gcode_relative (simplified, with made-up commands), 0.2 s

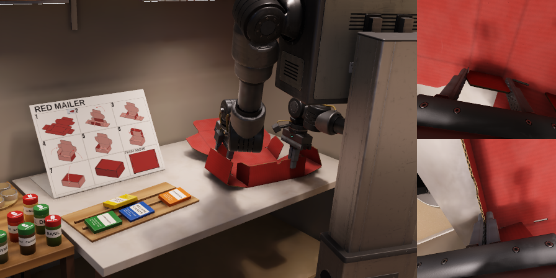R 458 -81 57, -1 8 -100, 98 19 1, 3. L 599 127 57, 38 -1 -93, -91 -17 -37, 69. Base. Camera -1029 740 741, 89 -30 -34, -31 -95 5

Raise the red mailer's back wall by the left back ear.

T1 G91 G1 X0.0 Y0.0 Z0.0 A0.0 B0.0 C0.0 S0.2
T2 G91 G1 X-9.6 Y-2.2 Z2.3 A-0.3 B0.5 C0.0 S89.9
